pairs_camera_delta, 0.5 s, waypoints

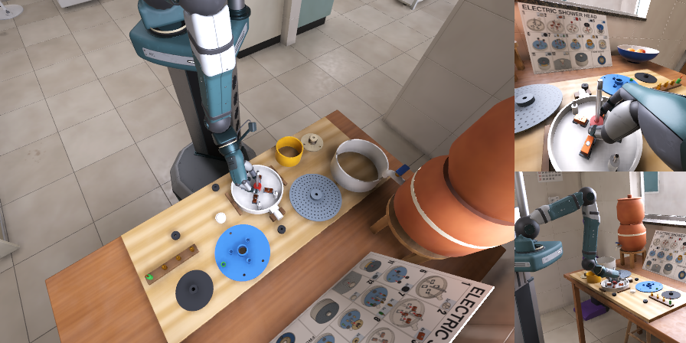R -1 44 787, 57 49 66, -14 85 -51, 8, tips 15 31 124, 15 65 125, 6 44 63. Base. Camera 748, 2 -52 -86

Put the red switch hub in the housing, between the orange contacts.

position x=+0 y=+2 z=+2 rotation rx=-0.1 ry=+0.0 rz=+0.1 grip=+1 thumb thumb_x=+0 thumb_y=-2 thumb_z=+0 index index_x=+0 index_y=+1 index_z=+0 middle middle_x=+0 middle_y=+0 middle_z=+0 | base forward=+0 left=+0 turn_left=+0.0
